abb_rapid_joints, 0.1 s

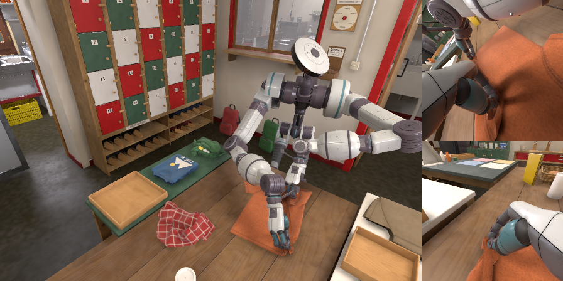R joints 86 16 -51 75 34 -59 62, 950 65 34, 7 49 -87, 99 -14 0, 0, tips 23 55 152, 30 73 153, 5 64 154. L joints -54 144 67 126 41 -79 91, 639 51 35, 2 17 -98, -99 12 0, 0, tips 22 -55 152, 29 -68 153, 6 -65 155. Torso joints 350. Base. Camera 1667 4 902, -80 -32 -51, -38 92 2
T_ROB_R: MoveAbsJ [86.3,15.9,-50.5,75.5,34.5,-59.3,62.3], vmax, fine, tool0;
T_ROB_R: g_MoveTo 0.0;
T_ROB_R: Set_thumb [22.6,54.6,152.3];
T_ROB_R: Set_index [29.7,72.8,153.0];
T_ROB_R: Set_middle [5.3,64.0,154.2];
T_ROB_L: MoveAbsJ [-54.0,144.3,66.7,125.5,40.9,-79.4,90.8], vmax, fine, tool0;
T_ROB_L: g_MoveTo 0.0;
T_ROB_L: Set_thumb [22.2,-54.8,152.4];
T_ROB_L: Set_index [29.0,-67.6,153.3];
T_ROB_L: Set_middle [5.8,-64.6,154.6];
Set_torso [350.2];
Set_base [0.0,0.0,0.0];

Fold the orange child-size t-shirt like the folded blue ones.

T_ROB_R: MoveAbsJ [86.4,15.9,-50.5,75.4,34.4,-59.3,62.3], vmax, fine, tool0;
T_ROB_R: g_MoveTo 26.2;
T_ROB_R: Set_thumb [21.6,28.6,153.3];
T_ROB_R: Set_index [29.7,87.8,154.0];
T_ROB_R: Set_middle [6.3,84.0,154.2];
T_ROB_L: g_MoveTo 25.5;
T_ROB_L: Set_thumb [22.2,-30.8,153.4];
T_ROB_L: Set_index [30.0,-86.6,154.3];
T_ROB_L: Set_middle [5.8,-85.6,154.6];
Set_base [-0.1,-0.1,0.0];
